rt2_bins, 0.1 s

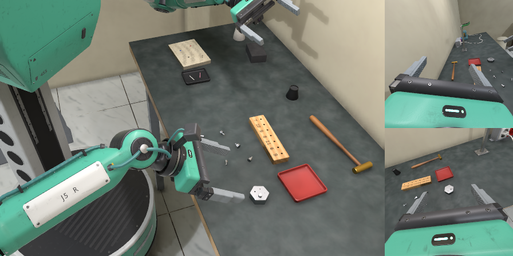R 620 -115 115, 71 50 -50, 57 -82 -1, 110. L 579 292 225, 86 -50 -7, -48 -77 -42, 110. Camera 756 -577 719, -30 64 -71, 90 43 0

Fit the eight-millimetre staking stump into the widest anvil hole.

1 128 128 128 128 128 128 0 128 128 128 128 128 128 0
